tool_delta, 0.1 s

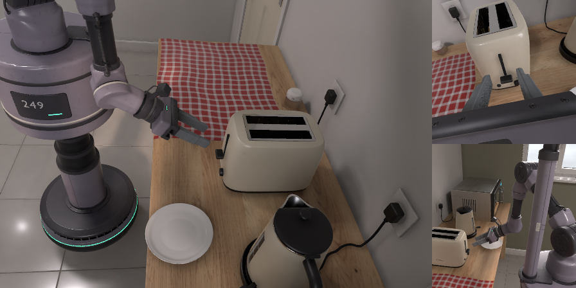R 37 604 632, 84 53 8, 10 -1 -99, 49. Camera 764, 8 71 70, 99 -12 0

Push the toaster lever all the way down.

R511501463500500500531
